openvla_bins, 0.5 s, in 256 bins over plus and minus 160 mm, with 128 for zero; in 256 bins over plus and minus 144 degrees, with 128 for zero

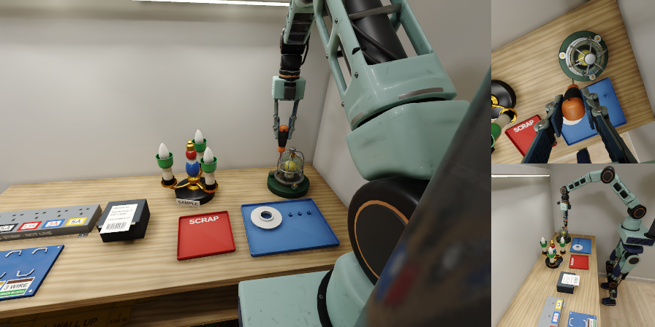R 131 -109 802, -1 86 52, 100 2 0, 31. Base. Camera 580, 2 -86 -51

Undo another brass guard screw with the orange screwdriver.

115 120 141 127 162 149 0 128 128 128
